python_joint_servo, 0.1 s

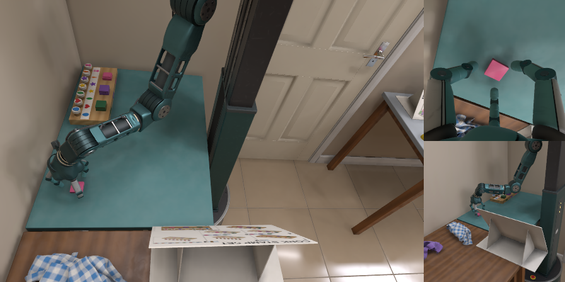R joints -46 18 82 -28 -71 -135, 431 295 33, 0 0 -100, -100 -6 0, 68, tips 0 -42 152, 37 22 152, -37 21 152. Torso joints 709. Base. Camera 129 788 919, -16 -62 -77, -99 5 16
arm.servo_j([-0.806, 0.318, 1.437, -0.480, -1.239, -2.364])
arm.gripper.move(0.068)
arm.move_thumb(0.000, -0.042, 0.152)
arm.move_index(0.037, 0.022, 0.152)
arm.move_middle(-0.037, 0.021, 0.152)
torso.move(0.709)
base.move(0.000, 0.000, 0.000)

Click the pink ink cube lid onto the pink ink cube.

arm.servo_j([-0.803, 0.316, 1.421, -0.482, -1.222, -2.356])
arm.gripper.move(0.058)
arm.move_thumb(0.000, -0.035, 0.152)
arm.move_index(0.031, 0.018, 0.152)
arm.move_middle(-0.030, 0.018, 0.152)
base.move(0.000, 0.000, 0.001)
